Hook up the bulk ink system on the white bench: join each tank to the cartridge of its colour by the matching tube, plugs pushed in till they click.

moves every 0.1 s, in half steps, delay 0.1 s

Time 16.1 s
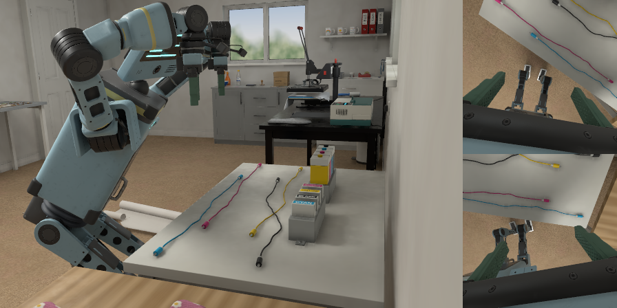C514 R475535550500600500505500400110e410501513 L489539646500600500506500400110e463511714

hold
B500500495
B501500483
B503500466
B505500451
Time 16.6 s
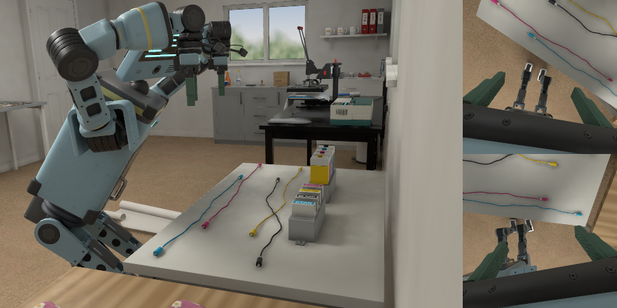C514 R472535547500600500501500400110e408501512 L490539643500600499502499400110e465511712

B505500441
B506500434
B506500432
B505500437
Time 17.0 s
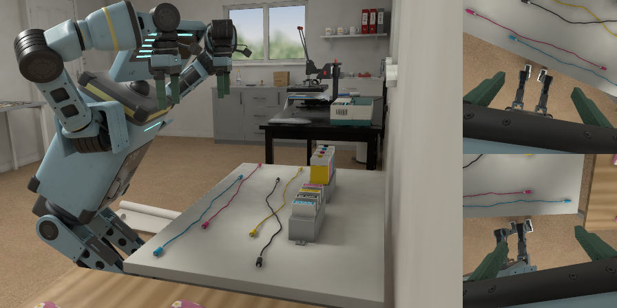C514 R457535531500600500483500402110e389501510 L492539622500600500484500401110e480511696

B504500446
B504500458
B502500473
hold
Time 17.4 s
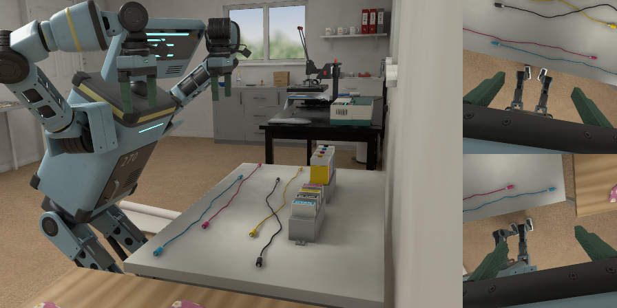C514 R442535521500600500468500405110e370501510 L491539606500600500469500405110e491511679

hold
hold
hold
hold
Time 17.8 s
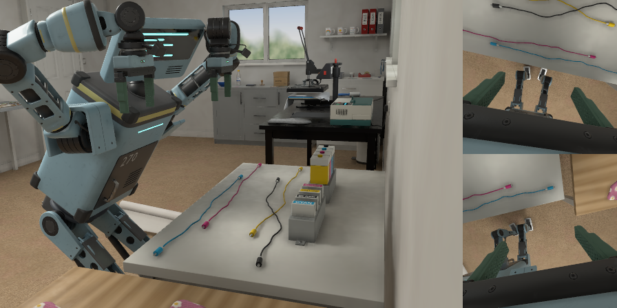C514 R442535521500600500467500406110e368501510 L491539605500600500468500405110e492511677

hold
hold
L510510508502492498460
L522524516502482496460
L536538526504472492460
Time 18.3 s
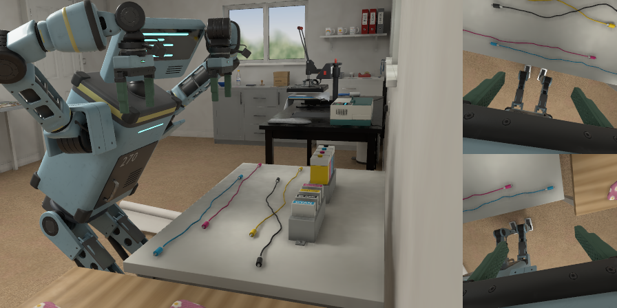C514 R442535521500600500467500406110e368501511 L491540605500600500469500405110e492511678

L546548535506462490460
L556558541506454488460
L559566545506450488462
L559568545508450488500e510514530
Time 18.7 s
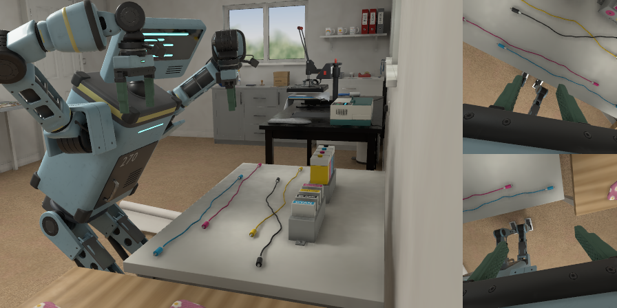C514 R442535521500600500467500406110e368501511 L500549612506600504493505400057e495514684

L559568545508450486500e508512524
L559568545508448486500e510518520
L557570547508448486500e512522516
L555572545508448486500e512522512
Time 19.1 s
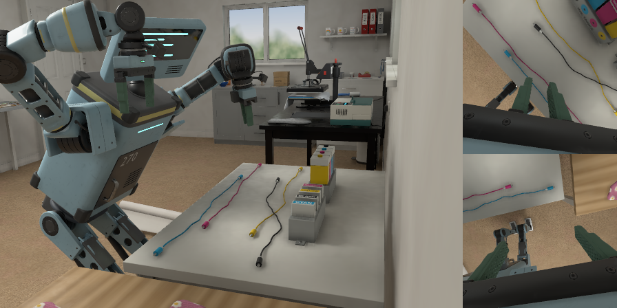C514 R442535521500600500467500406110e368501510 L515566623512598515537510408026e497518690

L553572545508448486500e512524508
L552574541506450486500e514528504
L550576541506450486500e514528500
L548576539508450486500
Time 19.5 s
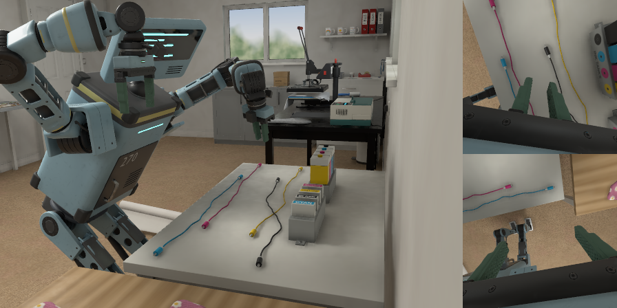C514 R442535521500600500467500406110e368501511 L527582632514595526571509430026e500523692

L544580537508448486500
L538578530506452488500
L530574526506456488500
L522564520506466490500
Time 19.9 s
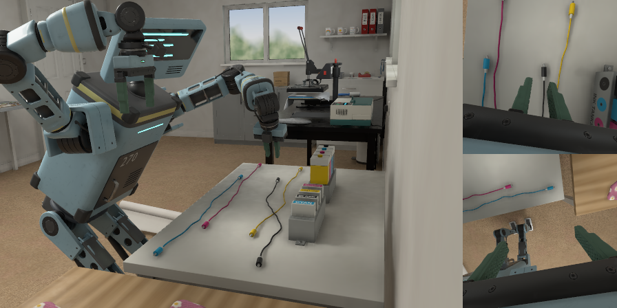C514 R442535521500600500467500406110e368501511 L536600640510592537593504463026e503531690

L514556512504476494500
L508544506502488496500
L504532502
L500516500
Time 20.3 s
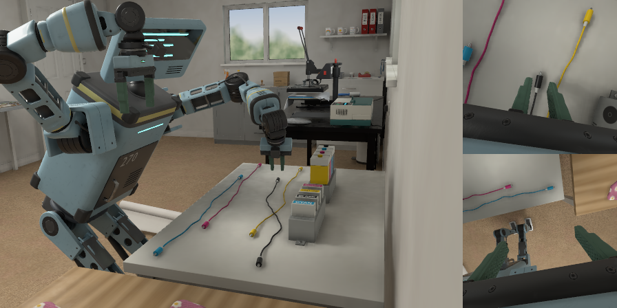C514 R442535521500600500467500406110e368501511 L540612644507591542598500482026e506538687

hold
L500500500
L500500500
hold
R500500496
R498500488500502498500
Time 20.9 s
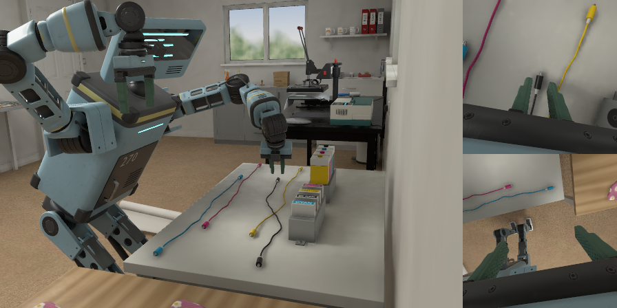C514 R442535521500600500467500406110e368501511 L540614644508591542598500482026e506539687

R494502476500506494500
R490502464502510490500
R487506452502512488500e470530482
R485510440502512488500e466536480
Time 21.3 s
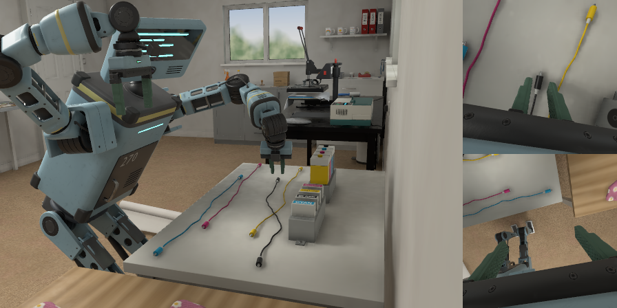C514 R440535516504600500463502407110e365505508 L540614644508591542598500482026e506539687

R485514432504514486500e466546476
R485522426504516484500e466556470
R485532422504516484500e468566468
R487542422506516486500
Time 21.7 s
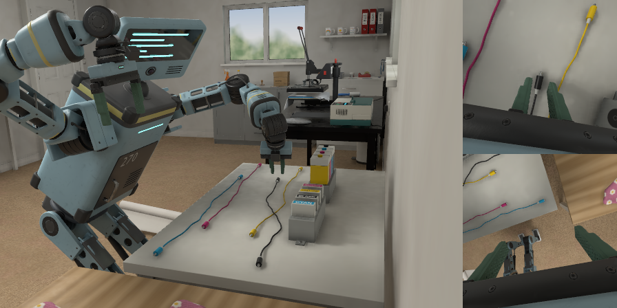C514 R437538501515599502454509412110e357515502 L540614644508591542598500482026e506539687

R493552422506516486500
R503560426506514486500
R515570434506512488500
R527576444506508490500e518588466
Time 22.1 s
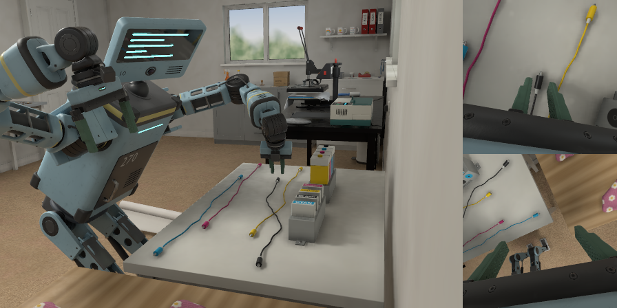C514 R435549484527596505445520419110e354533494 L540614644508591542598500482026e506539687

R541578454504504492500e532592466
R556576469502500494500e548586469
R572574483500498494500e560578475
R584566495498496496500e570568479 Le498500500
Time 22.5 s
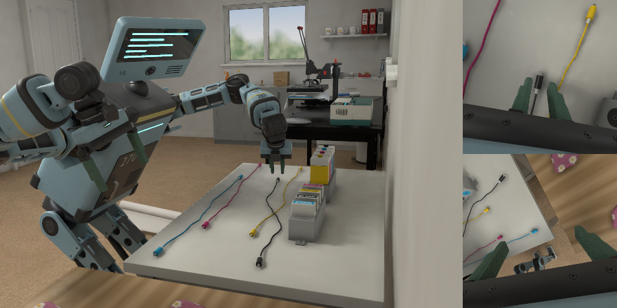C514 R443567473533594508444527422110e361553487 L540614644508591542598500482026e506539687

R592556507494492498500e578560485
R602542519490488496500e590546489
R602534527488488498500e588532495
R598520533486488498500e586520501
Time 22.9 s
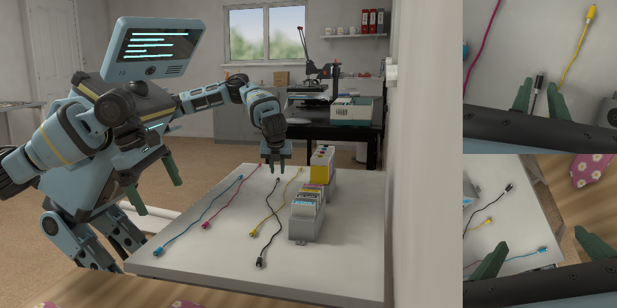C514 R463580474535593507449525418110e378566484 L540614644508591542598500482026e506539687

R594506537484488496500e584510505
R590500541482486496500e576498507
R582494541480486496500e576496511
R572486539480490496500e566492513
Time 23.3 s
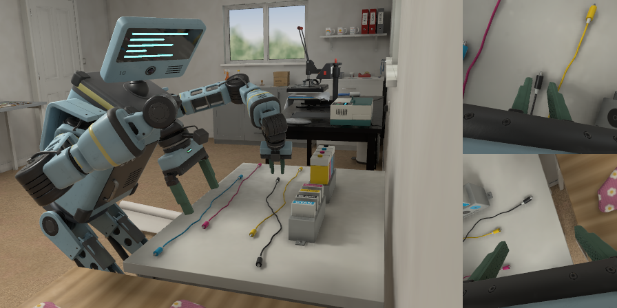C514 R484583482536593500458516411110e397568484 L540615644508590542598500482026e506539687

R562484537482492496500e556486513
R550484531484492496500e542484510
R538486524488492498500
R528488518490494498500
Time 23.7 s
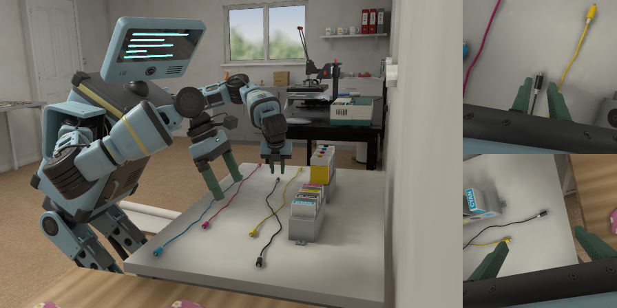C514 R497580489538592491464506407110e410565487 L540614644508591542598500482026e506539687

R518492512
hold
R500500500
hold
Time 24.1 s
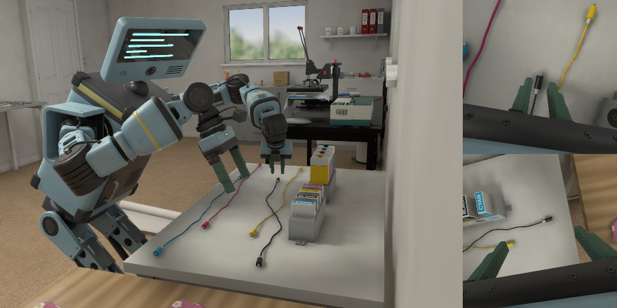C514 R503578492540591486467500406110e414564489 L540614644508591542598500482026e506539687

R500500500
R500500500498500500460
R502504498498504500460
R506508496500512500460
R510516494502520500460
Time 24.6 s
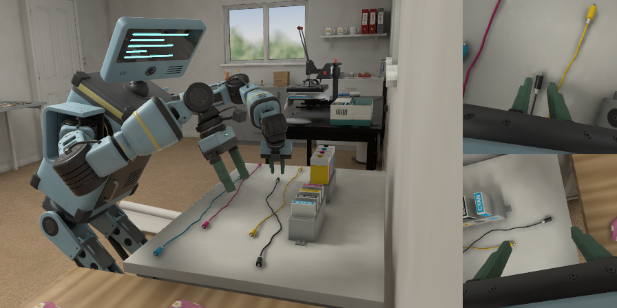C514 R503578492540591485466500406091e414564489 L540614644508591542598500482026e506539687

R514524490500528500460
R518530486500538500463
R520534486500544498500
R520538486500548498500
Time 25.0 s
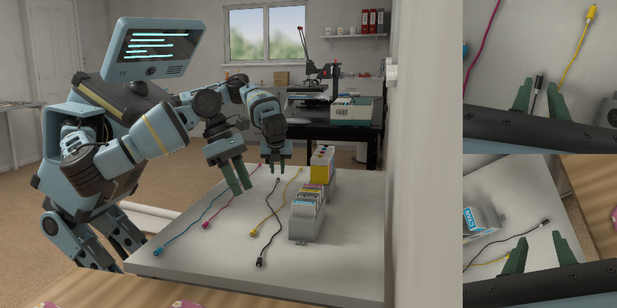C514 R505582490536591479450500413041e418566490 L540614644508591542598500482026e506539687

R520540486500548500500
R518540486500548500500
R516540486500550498500
R514542488500550498500
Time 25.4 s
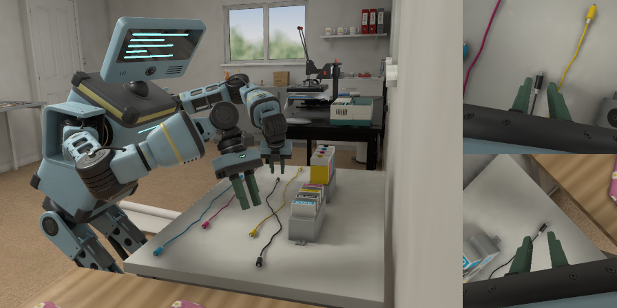C514 R509590487526591467423500437025e425569494 L540614644508591542598500482026e506539687

R514542490500548500500
R512542490500548500500
R508544490500548500500
R506542492500546498500
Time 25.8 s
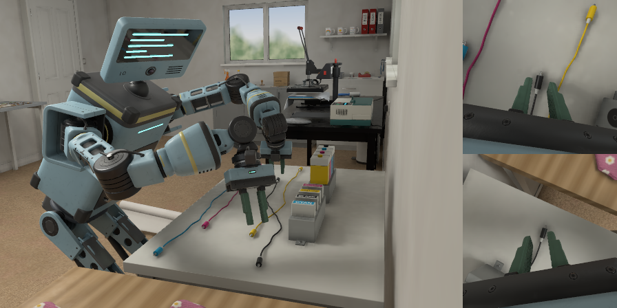C514 R512600485512591460405500470025e433571499 L540614644508591542598500482026e506539687

R504538496500542498500
R502534498500534500500e522496518
R502528498500528500500e518492514
R500520498500520500500
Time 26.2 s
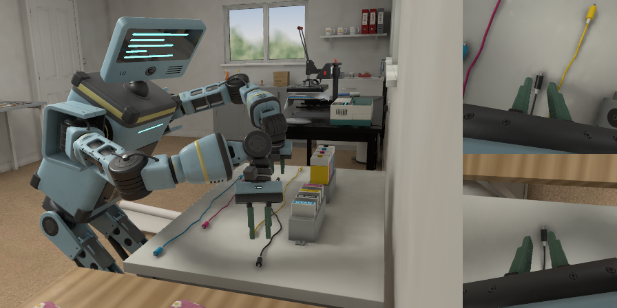C514 R513609483498591458400500504025e439573505 L540614644508591542598500482026e506539687

R500522500500510500500
R500516500500504500500
hold
hold
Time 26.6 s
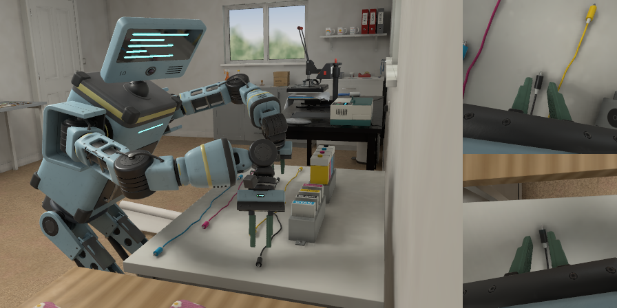C514 R513614483493591458401500516025e441574506 L540614644508591542598500482026e506539687

R500502500 L500502500
R498510498 L500510502
R494520498500502500500 L500520504500502500500
R494526498500506500500 L502526504
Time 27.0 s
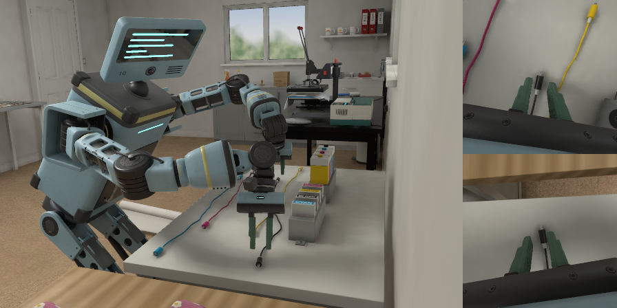C514 R513615483493591458401500516025e441574506 L540615644508591542598500482026e506540687

R496530498 L502528502500504500500
R498528498 L500526500
R498524500 L498522500e500502496
R498518500 L500518500
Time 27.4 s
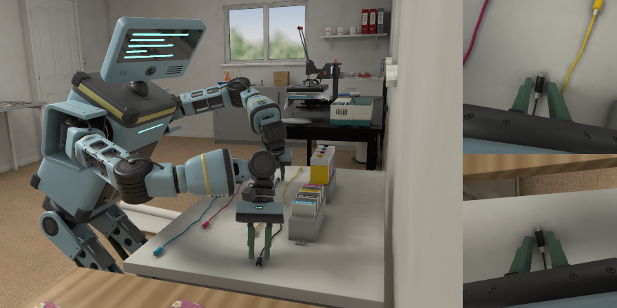C514 R512622483492590458402500519025e440577506 L540622644509591542598500480026e507543687

R500514500 L500512500
R500508500 L500508500
hold
R500508500502502500500
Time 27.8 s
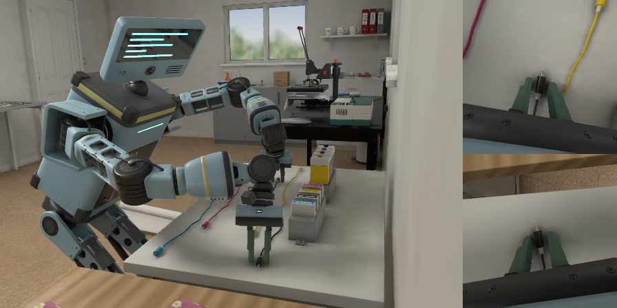C514 R512623483492590458402500519025e440578507 L540623644509590542598500480026e507543686

hold
R500508500500500500474 L500508500498500500474
hold
hold
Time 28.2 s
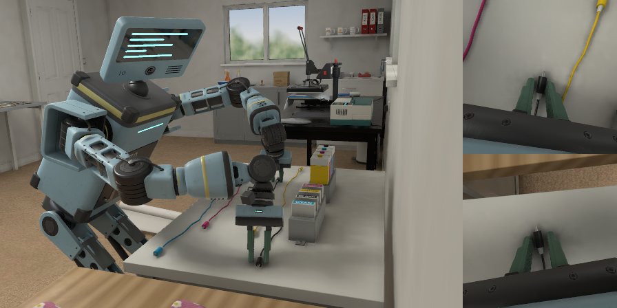C514 R512623483492590458402500520025e440578507 L540623644509591542598500480020e507543686

L506508500
L506508500500500500500
hold
hold
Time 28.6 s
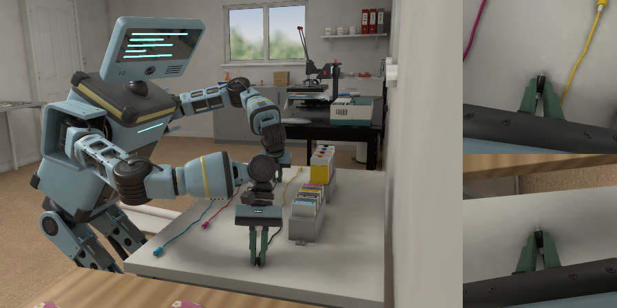C514 R512623483491590458402500520012e440578506 L539623644508591541598500480012e507543686

R504494502502496500500 L508500500500506500500
R504482506502490500500 L510492500500514500500
R504468514500480500500 L510482498500524498500
R502462526498470500500 L510474496500536500500
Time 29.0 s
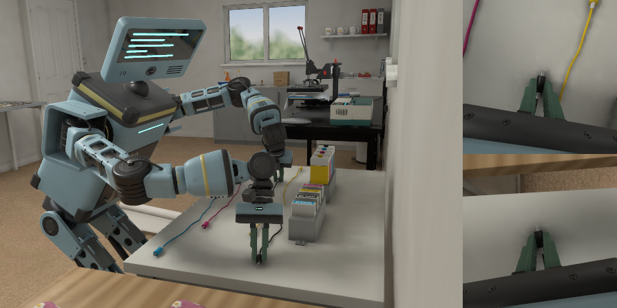C514 R512622483493591459401500516012e439577506 L541622644510591541597500475012e507542687

R504462540500462500500 L512470496500546500500
R507466552500456500500 L514468494500550500500
R509470560500452500500 L516468492500552500500
R509474562500450502500 L516468492500552500500
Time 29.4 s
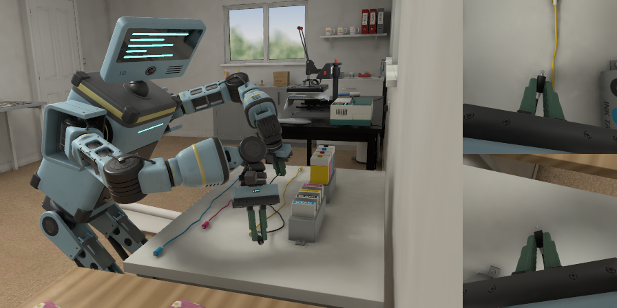C514 R514613493507590458401500483012e436575502 L544615643525591534581500441012e506538691

R509478564500452502500 L516470492500552500500
R509482568500452500500 L520472490500552500500e492484526
R511488568500452500500 L522476488500552500500e492486524
R513490568500452500500 L524478486500552500500
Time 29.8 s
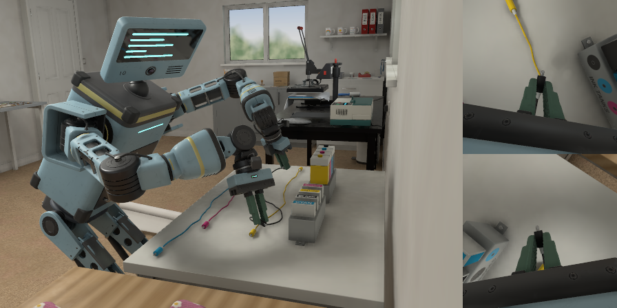C514 R516608507522590463414500448012e434573501 L548609641536591521551500414012e504535697

R513494570502452500500 L530488484500554500500
R515498570500452500500 L532498484500554500500
R519502568500452502500 L530510484500552500500
R519506566500454502500 L528514484500552500500
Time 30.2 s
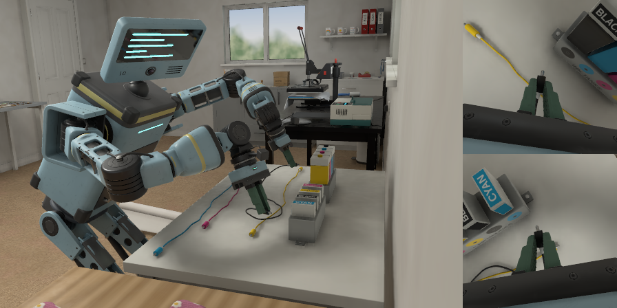C514 R520607523534590474439500421012e435574501 L554607637542591505513500401012e503535702

R521510558500458500500 L524518486500550500500
R523516550500462500500 L520518488500544500500e502516512
R528524538502476500500 L518518490500536500500e502512506
R530530526502490500500 L516516490500528500500
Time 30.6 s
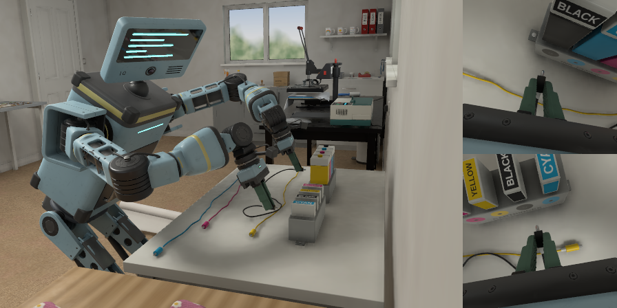C514 R525610535539591485466500406012e438574504 L559611635541591490478500403012e504539706

R526526512500496498500 L518520492500514500500
R520518502 L518520492500504500500
R510512498 L510512494
hold
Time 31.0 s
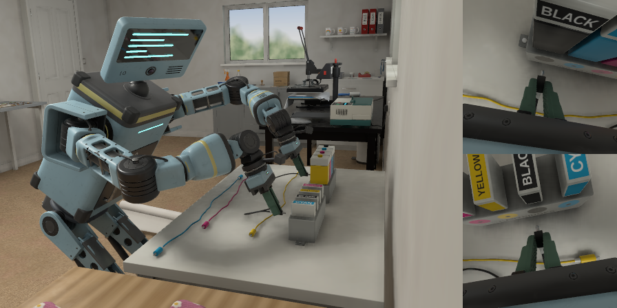C514 R530615537540591487468500405012e442577508 L563615633540591486468500405012e505542704

L500500502
hold
R500500500
hold
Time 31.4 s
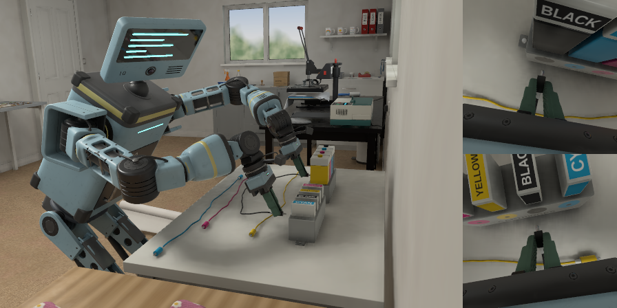C514 R530615537540590487468500405012e442577508 L563615633540591486468500405012e505543704

hold
hold
hold
R512500490500504500500 L508498498
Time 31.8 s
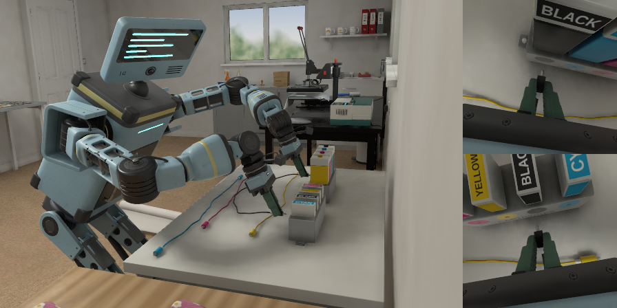C514 R530615537540591487468500405012e442577508 L563615633540591486468500405012e505543704

R522500482500506500500 L514498496500498500500
R520500486 L514500496
R512498494 L510500496
R506498498 L506500498
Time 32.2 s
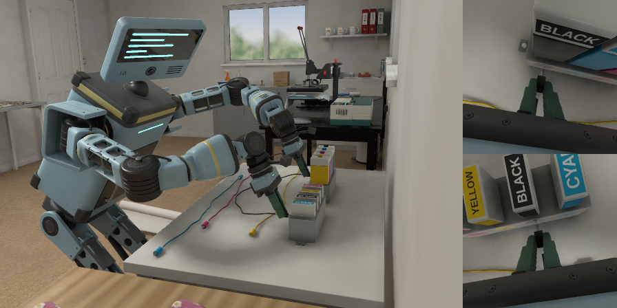C514 R534615534540591486466500406012e443577509 L566615632540591487469500405012e505543703

R506500498 L506500498
R510500496 L508500496
R514500496 L512500496500500498500
R518498494498502498500 L518500494
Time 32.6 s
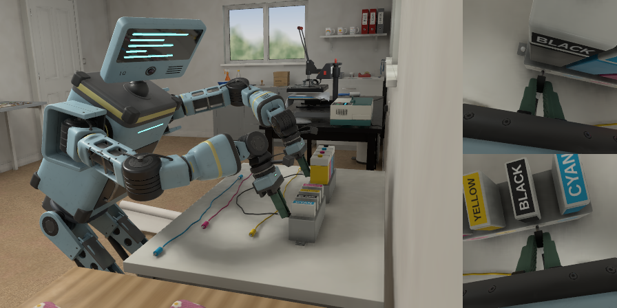C514 R535615534540591486466500406012e444576510 L567615632540591487469500405012e506544701

R526500488498502494500 L526500492498500496500
R532500486498500492500 L532500490498500494500
R536500484 L536500488498500492500
R538500482 L536500488496500492500
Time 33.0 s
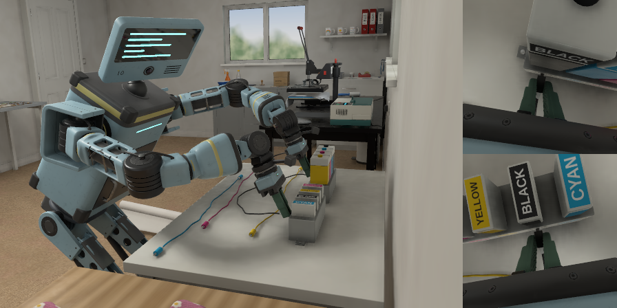C514 R536615534539591486466500406012e446576512 L569615631540591487469500405012e506545699

R536500484496502490500 L532500488
hold
hold
R514500492498500494500 L512500496498500496500
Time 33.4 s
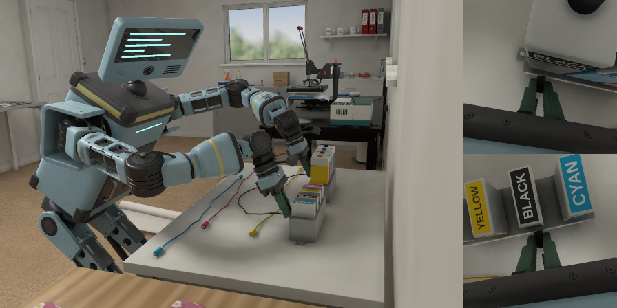C514 R537615533539591485465500406012e447576513 L570615631540591487469500405012e506546698

R498500498500500496500 L498500500498500498500
R496500500500500498500 L496500500500500500500
R496500500 L496500500500500500500
hold
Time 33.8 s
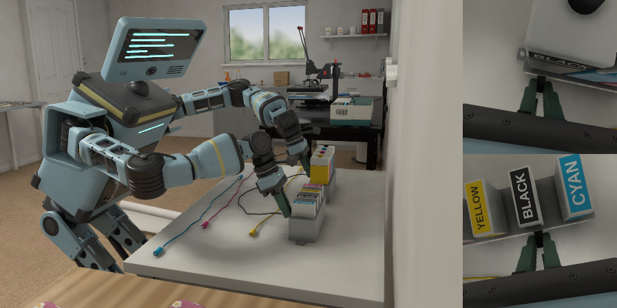C514 R537615533539591485465500406012e446576511 L570615631540591487469500405012e506545700

hold
R498498500500500500514 L498500500500500500514
L496498500
R498496500 L498496500
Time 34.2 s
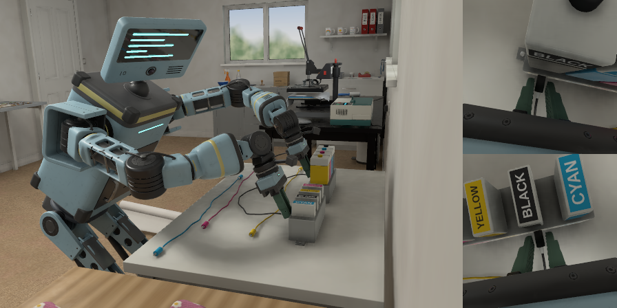C514 R537615533539591485465500406026e446576511 L569615631540591487469500405026e506545700

R498496500 L500494500
R496490502500502500500 L496486502
R490482502500506500500 L488474506500498500500
R486476502500518500500 L484466514500484500500
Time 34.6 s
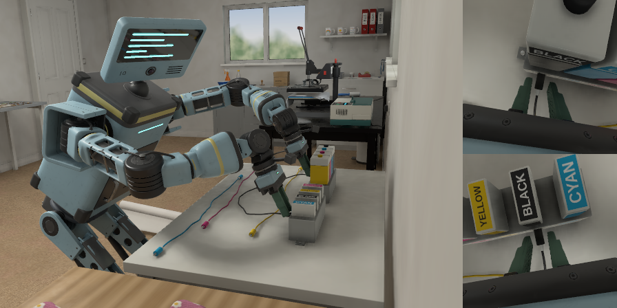C514 R536614534539591485465500406026e445575511 L569613631540591487469500405026e506544701

R484476500500530500500e506498506 L484468524500470500500e490468508
R482476500500538500500 L484470536500460500500
R476476498500544500500 L483474546500454502500
R470476496500548500500 L487482556500450500500
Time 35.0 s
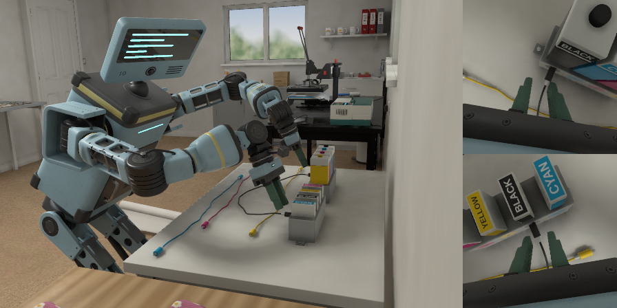C514 R532608534535591476443500418026e446574512 L564605638542590497493500400026e504538703

R466482496502548500500 L493490560500450500500
R464486492500548500500 L499496562500450500500
R462492488500548500500e500480496 L501502560500450500500
R462500484500548500500e496468490 L503506562500450500500e502516516
